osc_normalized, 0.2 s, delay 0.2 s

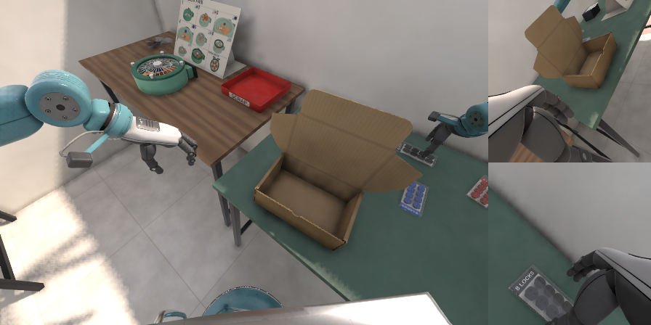R 530 -658 48, -2 2 -100, 68 -73 -3, 78, tips 15 0 124, 21 93 126, 4 94 125. L 446 133 154, -3 -1 -100, -31 95 0, 57, tips 15 -11 125, 21 -83 126, 4 -83 125. Base. Camera 166 -7 512, 60 -6 -80, -9 -100 0

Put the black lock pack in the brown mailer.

[0.006, 0.003, -0.074, 0.002, 0.001, -0.007, -0.63, 0.000, 0.000, 0.000, 0.000, 0.000, 0.000, 0.000, 0.000, 0.000, 0.000, 0.000, 0.000, 0.000, 0.000, 0.000, -0.19, 0.000, 0.000, 0.000, 0.000, 0.000, 0.000, 0.000, 0.000, 0.000, 0.000, 0.000, 0.000]
